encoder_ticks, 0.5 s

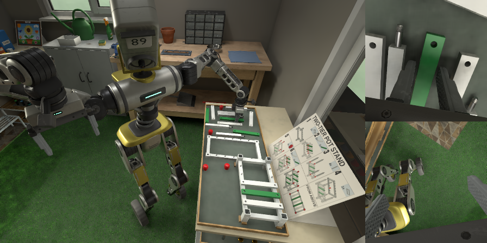R joints 20 128 16 117 -39 102 -149, 247 -319 474, 0 0 -100, 0 -100 0, 110. L joints 98 120 -131 100 78 -57 -151, 140 569 22, 0 0 -100, 69 -72 0, 30. Torso joints 440. Base. Camera 709 -291 844, -61 45 -66, 60 80 -1
2280,3508,2226,3381,1605,3209,355,110,3160,3418,553,3186,2940,1399,325,30,440,0,0,2048

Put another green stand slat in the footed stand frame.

2280,3507,2225,3382,1604,3208,355,110,3154,3435,604,3218,2937,1351,332,0,440,0,0,2048
